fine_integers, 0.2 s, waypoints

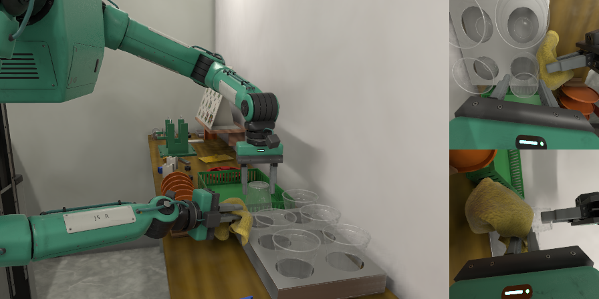R 467 5 92, 87 46 -17, 15 8 99, 12. L 528 36 139, 1 -1 -100, -100 4 -1, 58. Base. Camera 347 -817 452, 11 97 -23, 99 -11 0
46666,543,9242,10294,17126,14353,1195,52757,3614,13939,-21729,22657,-160,5845,0,0,0

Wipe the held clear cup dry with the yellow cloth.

45771,-590,8539,10261,17076,14453,736,52645,3564,13618,-12447,28873,-102,5607,32,14,2
